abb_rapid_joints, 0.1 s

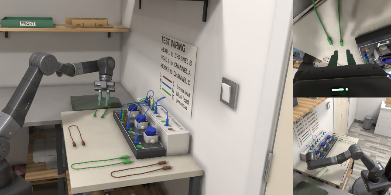R joints -1 48 44 -18 112 142, 621 -111 72, -40 -29 -87, 59 -81 0, 27. Torso joints 258. Base. Camera -481 -1269 636, 75 59 -31, 63 -78 4
MoveAbsJ [-1.4,48.4,43.8,-17.6,111.9,142.4], vmax, fine, tool0;
g_MoveTo 26.5;
Set_torso [257.8];
Set_base [0.0,0.0,0.0];

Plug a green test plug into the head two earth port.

MoveAbsJ [-1.2,47.6,46.5,-17.2,109.0,142.6], vmax, fine, tool0;
